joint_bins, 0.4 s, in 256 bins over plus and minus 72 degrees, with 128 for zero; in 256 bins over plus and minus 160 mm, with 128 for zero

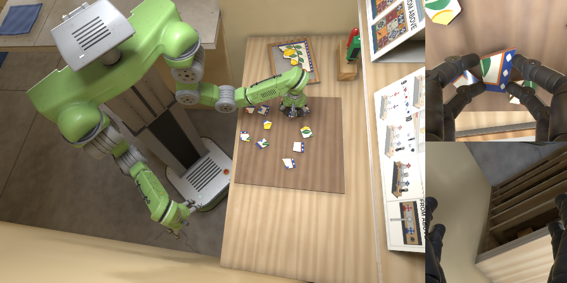R joints 0 -48 94 71 112 158 10, 391 -200 972, 0 0 -100, -19 98 0, 126, tips 18 -74 147, 18 74 147, -18 74 147, -18 -74 147. L joints 45 -15 60 75 109 161 99, 359 476 937, 3 3 -100, -82 -57 -4, 34, tips 18 24 147, 18 -26 146, -18 -20 146, -18 20 146. Torso joints 739. Base. Camera 690 -50 2050, -40 13 -91, 66 73 -18

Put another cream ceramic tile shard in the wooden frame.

128 128 128 128 128 128 128 255 128 128 128 128 128 128 128 128 128 128 128 128 156 127 128 130 133 124 115 39 128 128 128 128 128 128 128 128 128 128 128 128 128 128 128 128
